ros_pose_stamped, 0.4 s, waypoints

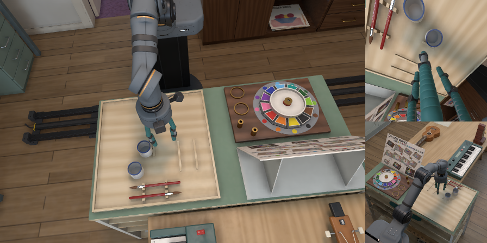R 656 -21 92, 2 1 -100, -31 -95 -2, 64. Base. Camera 1062 66 880, -50 -1 -87, 9 99 -7
pose: {position: {x: 0.6557, y: -0.0209, z: 0.0919}, orientation: {x: -0.987, y: 0.158, z: -0.009, w: 0.008}}
gripper: {position: 0.0638}
base: {forward: 0.0000, left: 0.0000, turn_left: 0.000}

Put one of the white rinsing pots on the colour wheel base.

pose: {position: {x: 0.6702, y: -0.0874, z: 0.0815}, orientation: {x: -0.996, y: 0.083, z: -0.008, w: 0.000}}
base: {forward: 0.0000, left: -0.0001, turn_left: 0.000}
